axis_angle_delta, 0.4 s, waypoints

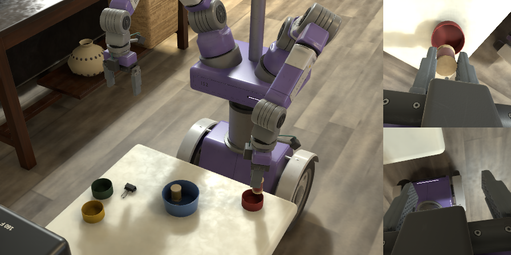R 487 -217 235, 0 0 -100, 0 -100 0, 94. L 537 275 103, 4 -9 -99, -91 -42 0, 30. Camera 1503 681 1059, -68 -43 -60, -52 85 -2

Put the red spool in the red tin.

right position: 0.0 0.0 0.0
left position: 0.4 -1.1 -3.6; gripper: 2.1
